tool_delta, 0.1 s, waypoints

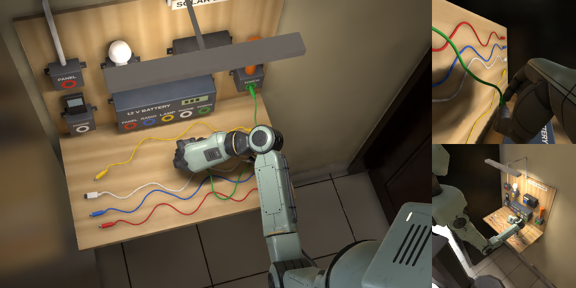R 10 1423 665, -45 68 58, -81 -2 -59, 4, tips 22 39 128, 24 70 131, 8 54 76, -14 51 68. Base. Camera 2405, 6 90 43, 100 -7 0

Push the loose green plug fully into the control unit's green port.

R503461483517498516496t502517492i504482489m500500500r500499501 B500500500
